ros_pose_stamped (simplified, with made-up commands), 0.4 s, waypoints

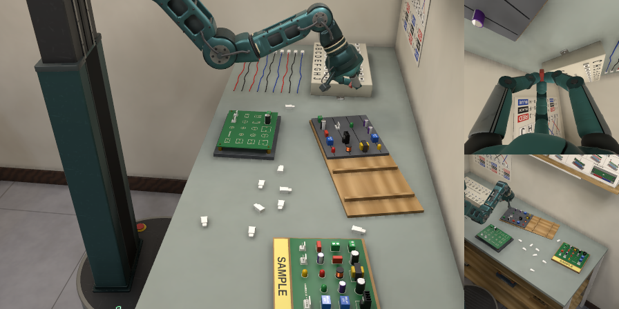R 648 60 112, 38 51 -77, -37 85 38, 2, tips 0 -10 152, 10 6 151, -5 3 151. Base. Camera 357 -1232 715, -4 84 -55, 100 2 -4
pose: {position: {x: 0.6483, y: 0.0602, z: 0.1123}, orientation: {x: -0.135, y: 0.931, z: 0.240, w: 0.241}}
gripper: {position: 0.0023}
thumb: {thumb_x: 0.0000, thumb_y: -0.0105, thumb_z: 0.1516}
index: {index_x: 0.0101, index_y: 0.0058, index_z: 0.1514}
middle: {middle_x: -0.0054, middle_y: 0.0031, middle_z: 0.1508}
base: {forward: 0.0000, left: 0.0000, turn_left: 0.000}

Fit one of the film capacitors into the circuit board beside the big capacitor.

pose: {position: {x: 0.6583, y: 0.0565, z: 0.1354}, orientation: {x: 0.062, y: 0.891, z: 0.325, w: 0.310}}
gripper: {position: 0.0000}
thumb: {thumb_x: 0.0000, thumb_y: 0.0012, thumb_z: 0.1450}
index: {index_x: -0.0040, index_y: -0.0025, index_z: 0.1424}
middle: {middle_x: 0.0057, middle_y: -0.0029, middle_z: 0.1438}
